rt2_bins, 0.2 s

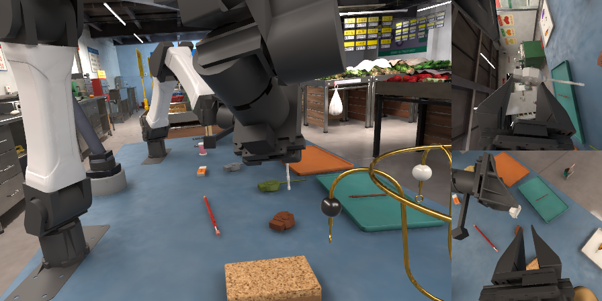R 437 -301 202, 41 64 -65, 89 -42 14, 18. L 452 -217 151, 76 -65 -9, 9 25 -96, 47. Camera 360 -707 274, -4 96 -26, 100 2 -8

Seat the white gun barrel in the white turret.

0 126 112 135 126 123 117 195 125 119 106 173 122 113 103
